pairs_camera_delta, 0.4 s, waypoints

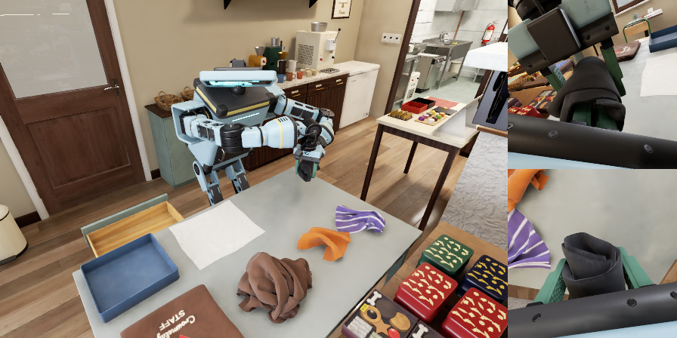R 225 16 1218, 0 85 52, -92 -20 33, 64. L 233 -15 1229, -39 52 -76, -72 34 60, 5. Base. Camera 1649, 0 -86 -51

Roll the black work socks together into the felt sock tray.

R: position x=+0 y=+0 z=+0 grip=-5 | L: position x=+0 y=+0 z=+0 rotation rx=-0.1 ry=+0.1 rz=-0.1 grip=-5 | base forward=+0 left=+0 turn_left=+0.0
